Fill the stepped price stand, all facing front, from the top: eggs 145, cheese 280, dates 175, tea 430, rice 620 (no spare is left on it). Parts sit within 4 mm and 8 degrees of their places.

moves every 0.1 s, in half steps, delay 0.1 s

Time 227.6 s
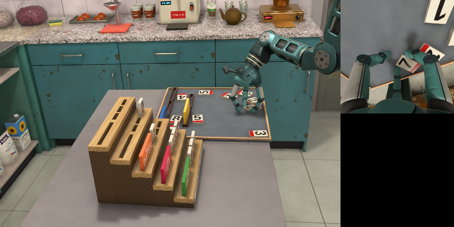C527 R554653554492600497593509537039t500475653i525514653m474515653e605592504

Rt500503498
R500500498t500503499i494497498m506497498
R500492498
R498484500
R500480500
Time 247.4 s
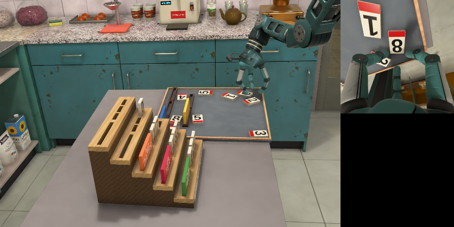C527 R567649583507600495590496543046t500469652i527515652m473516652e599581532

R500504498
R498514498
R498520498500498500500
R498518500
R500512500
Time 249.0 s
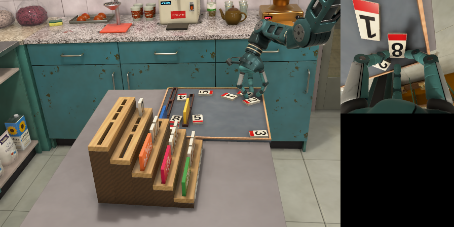C527 R566653583507600495590496544036t500471652i524514652m481511651e599581533

R500480498
R500484498
R500488500
hold
hold
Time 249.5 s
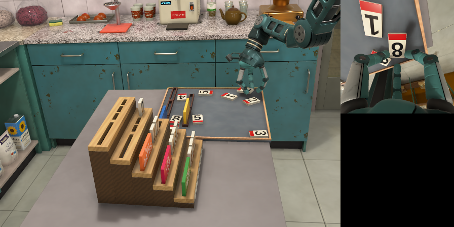C527 R567649583507600495590496544036t500471652i524514652m481511651e599581532

hold
hold
R502498502506488498500
R504496504512474496500
R506494508522452494500
R510492512530434492500
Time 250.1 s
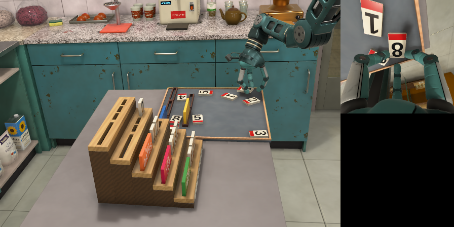C527 R567648584509600500585492552036t500471652i524514652m481511651e599582531

R510490512532422490500
R510492512530418488500
R510492514526416488500
R508494514522414490500
R508496516518412490500
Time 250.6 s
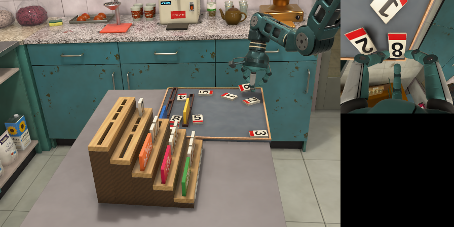C527 R570646589504594534529466590036t500471652i524514652m481511651e598585524

R508494518514412488500
R506494520508412484500
R506496518502412482500
R506496512492412478500
R506498504484414474500
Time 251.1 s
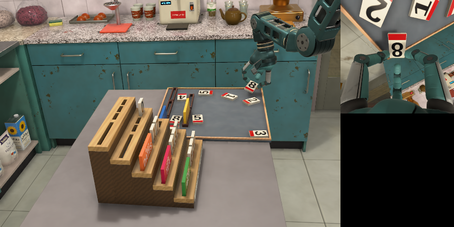C527 R571644594483591538450458576036t500471652i524514652m481511651e598585524

R506500492478418468500
R508506482474426464500
R510518476474438468500
R510528476478454474500
R506530484488474484500
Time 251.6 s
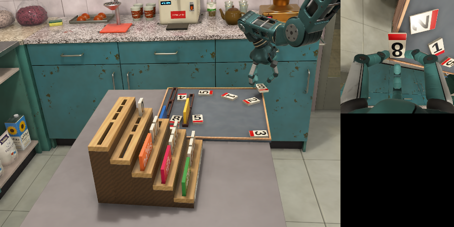C527 R574646590493599507404491525036t500471652i524514652m481511651e591579532

R500526494
R500520498
R500514500
R500510500
R500510500
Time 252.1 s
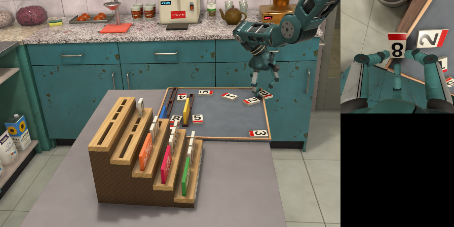C527 R575652588500600502401499514036t500472652i524514652m481511651e589577534

R500508500
R500502500
R500490500
R496476496500496500500
R482466478496480504500
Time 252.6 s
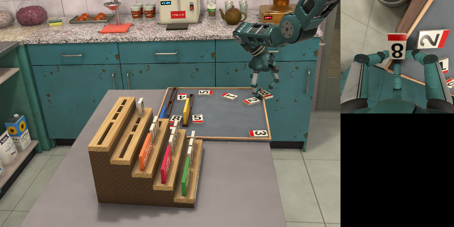C527 R575653588499600502401499514036t500471652i524514652m481511651e589577534

R465466452490462506500
R449478423488440510500
R439494401488422516500
R437502389490416520500
R439502387490414520500i495497498
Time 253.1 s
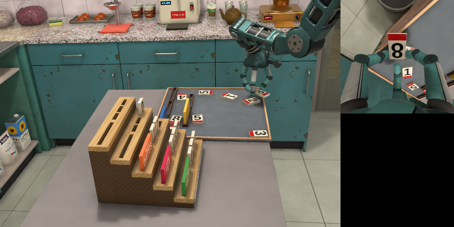C527 R564646572493599492405491471036t500471652i524514652m481511651e591585519

R441502387492414522500
R443500389492414522500
R443498387494414522500
R441498385494412524500
R443498385496412524500
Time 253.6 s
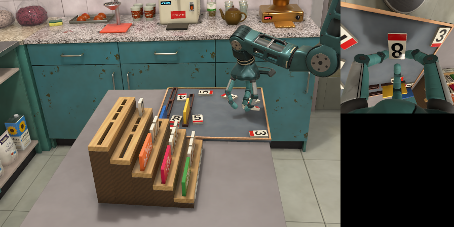C527 R548646540488596476460473412035t500471652i524514652m481511651e601592500

R445496385496414526500
R446494383496416526500
R445494385498416526500
R447498387498418528500
R453504397500424526500
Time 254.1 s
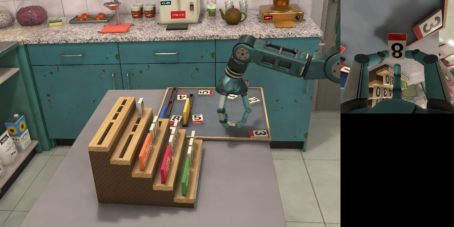C527 R533645508492593465543472414035t500471652i524514652m481511651e608593492

R467518432500446518500
R480530468500468510500
R492530496500486506500
R500520508
R502508510504500500500
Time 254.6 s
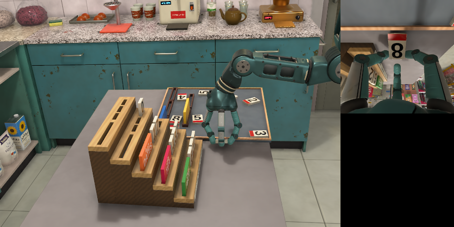C527 R526650493495593463579481442035t500471652i524514652m481511651e607593491

R500494508508500500500
R500484508516502498500
R502482510522502496500
R502482514526500496500
R502486518526500496500
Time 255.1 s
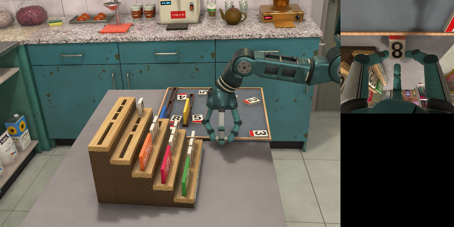C527 R526648495496596473579487440035t500471652i524514652m481511651e608593491

R502492520526500496500
R504498520524500494500
R504502518520500496500
R502504516516500498500t500502500i497498499
Rt500501500i499499500
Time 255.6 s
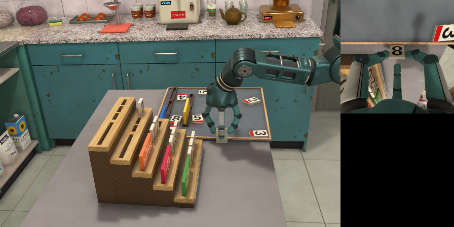C527 R527647501499600496579498438035t500471652i524514652m481511651e607593491

Rt500499500i501500500
R500500500i501501500m499501500
Rt500498500i502501500m498501500
Rt500498500i502501500m497502500
Rt500497500i503502500m496502500
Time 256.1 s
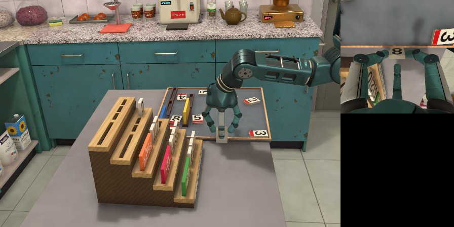C527 R527647503500600500579500438038t500469652i525515652m480511651e607593491

Rt500498500m493504501
hold
Rm495503501
hold
hold
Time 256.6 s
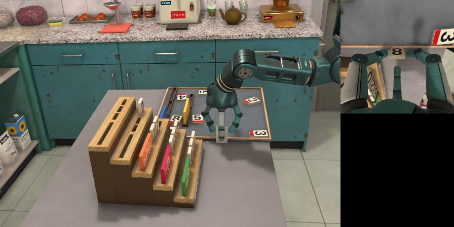C527 R527647503500600500579500438048t500467653i528516652m473515652e607593491

hold
hold
hold
R500486500
R500470500t500503500i498499500m502499500
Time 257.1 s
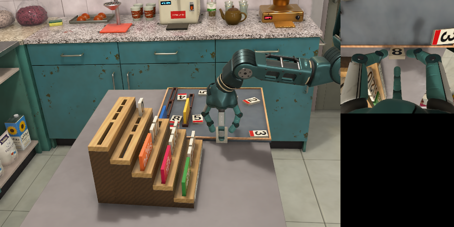C527 R527647503500600500579500438049t500467653i528516652m472516652e607593491

R500460500498504500500t500505500i493496500m504498500
R498456502492510504500t500505500i496498500
R498460506474532510500t500505500i496498500m504498500
R498472508456554513500t500505500i496498500m504498500
R498484508446568513500t500504500m504498500
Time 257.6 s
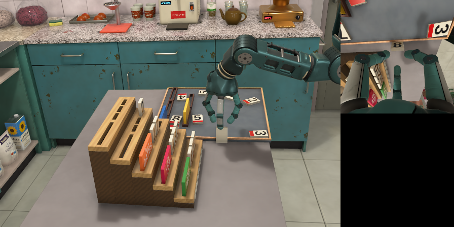C527 R527637503495599491571497430039t500472653i524514652m476514652e606593491

R500492508444572513500t500502499i498499499m502499499
R502496506444576511500t500504498i495497498m505497498
R502496504444578509500t500501500i499500500m501500500
R500494502446578507500t500503499i496498499m503498499
R500494500446580503500t500502500
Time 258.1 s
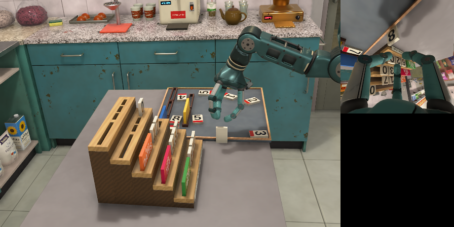C527 R526634504463581455514457411027t500478651i519511651m481511651e610593491

R498492500448582499500
R498494500448582497500t500497502i503502502m498501502
R498496498450580493500t500497501
R498496496450582489500
R498500496450582485500
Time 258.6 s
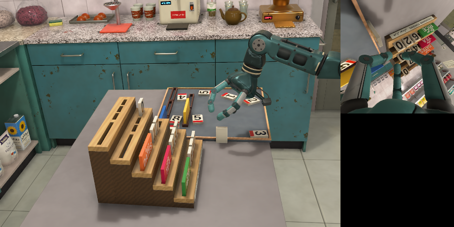C527 R525631503429560463458422454028t500477652i519511652m480511652e617593489

R498504498452582481500
R498506502454582475500
R498510504456580471500
R498512506458580469500
R500510508460580465500
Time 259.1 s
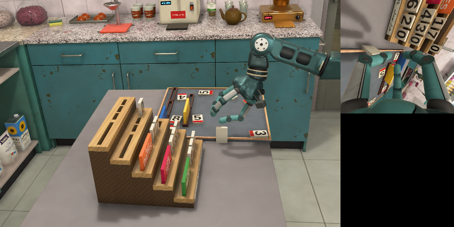C527 R524632504425565496437430534030t500477652i520512653m480512653e617593489

R500508508460578461500
R502506508461578457500
R502502508463578454500
R502500508465576452500
R504504508467574450500
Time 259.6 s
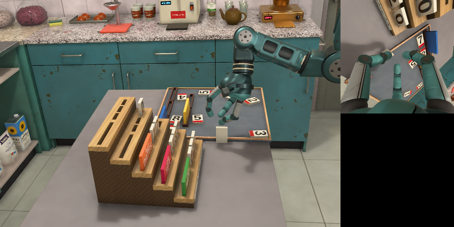C527 R525635506459590513468473591030t500477652i520512653m480512653e604593494

R506508508469566452500
R508520504478546464500
R506530502488526480500
R504522500496510492500
hold
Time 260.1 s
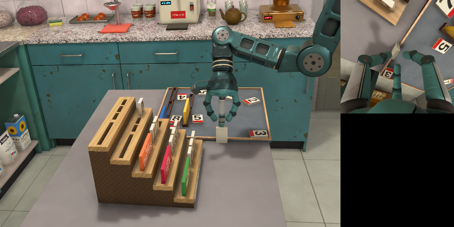C527 R528640507499600500513500599030t500477652i520512653m480512653e591590499

hold
hold
R500506500
R500512500t500502500i497498500m503498500
R500516500i497498499m503498499
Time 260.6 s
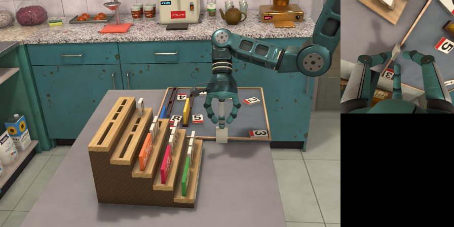C527 R528641507500600500514500599030t500477652i520512653m480512653e591590499

R500518500t500505498i492496497m507496497
R498518500t500501500i499499500m501500500
R498514500t500502499i497498499m503498499
R500508500t500499501i501500501m499500501
R500502500t500503501i497498501m503498501
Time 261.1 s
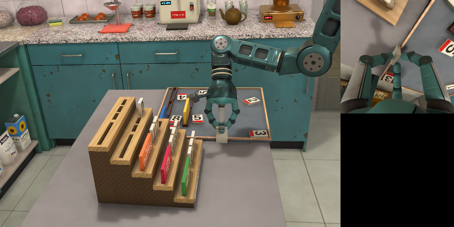C527 R528645507500600500514500599021t500480652i515509652m484509652e591590499

hold
Rt500504500i496498500m504498500
Rt500505500i495497500m505497500
Rt500501500
Rt500503499i496498498m504498498
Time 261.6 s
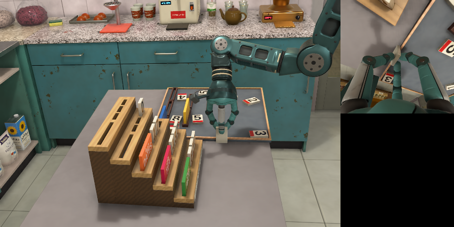C527 R528646507500600500514500599013t500484653i512507653m488507653e591590499

Rt500507496i493496495m507496495
Rt500510495i491495494m509495494
R500498500m507496496
R500486500i494496496m505496497
R500472500500498500500t500509496i495496496m504497497
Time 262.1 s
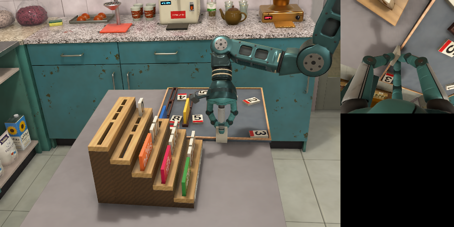C527 R528646507500600500514500599007t500484652i508505651m492505651e591590499

R496458500504492506500i495496496m504496497
R488450498508482516500i495496497m504496497
R478458492518460530500i493496496m506496496
R472470488525440544500
R470476486529430548500
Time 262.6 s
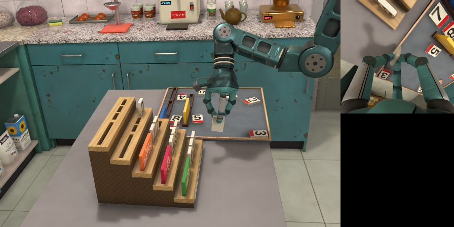C527 R524635507486599507498493600007t500484653i508505650m492505650e592590498

R468476486531426546500
R468474488531424544500
R470472488531422542500
R468470490533422540500
R468470490534422536500
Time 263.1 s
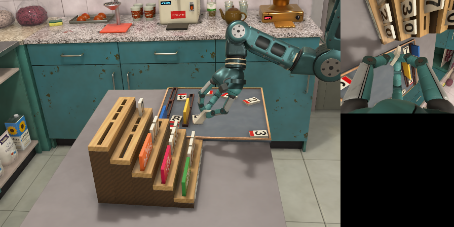C527 R515627503440580506446454570006t500484653i508504650m492504650e600592494

R468470488536420534500
R466470488538420534500
R462470488538420532500
R460474487540420531500
R458476485540420529500
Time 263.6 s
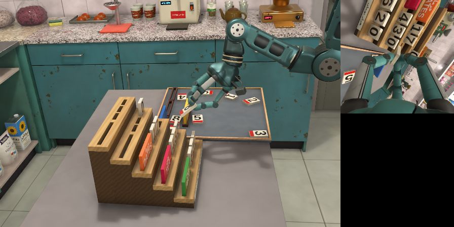C527 R505618499423559475439421501006t500484653i508504650m492504650e598592495

R458478483542420525500
R458476483544420523500
R456476485546420521500
R456476485548422519500
R456476483550422517500
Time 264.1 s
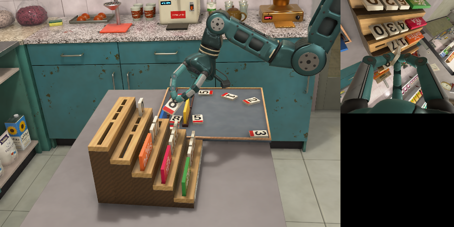C527 R493612494441559444484425436006t500484653i508504650m492504650e584588498

R456476481552424513500
R456474481554424511500
R456476481556426509500
R458480479558428507500
R456484479560428505500
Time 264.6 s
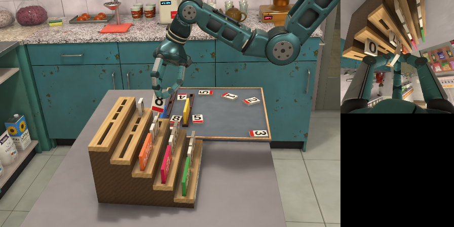C527 R482606490475582449548464420006t500484653i508504650m492504650e565578497

R456488479560428503500
R458490479560428501500
R460494481560432501500
R464506488554442501500
R474518492544452501500
